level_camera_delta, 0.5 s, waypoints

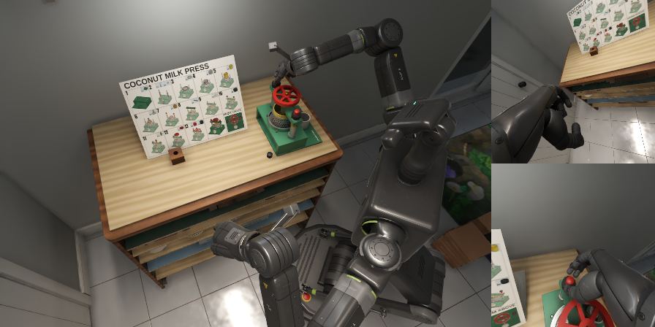R 128 745 878, -37 92 12, 30 0 95, 21, tips 15 30 125, 24 64 125, 6 66 125, -10 42 57, -22 41 52. L -18 724 237, 1 100 0, 81 -1 -59, 21, tips 17 -22 107, 17 -72 108, 6 -43 74, -10 -40 66, -22 -39 60. Base. Camera 977, 1 83 55, 100 -1 0

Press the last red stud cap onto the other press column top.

R499493501496500486503t500497500i500502499m500501500r500499507l500499506 L500500499500500500501i500500500m500500500r500500500l500500500 B500500500
